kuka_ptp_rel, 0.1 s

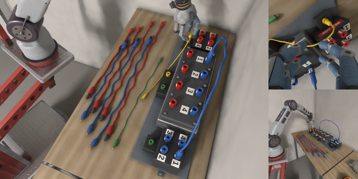R joints 50 36 81 -3 45 -33, 753 -550 166, 17 -26 -95, 95 -22 23, 24, tips 18 -20 146, 18 20 146, -18 20 147, -18 -20 146. Torso joints 361. Base. Camera 30 -827 852, 41 34 -85, 64 -77 1

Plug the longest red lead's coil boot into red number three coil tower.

PTP_REL {A1 -0.06, A2 -0.20, A3 1.00, A4 3.68, A5 -0.25, A6 0.41}
GRIP(23.8)
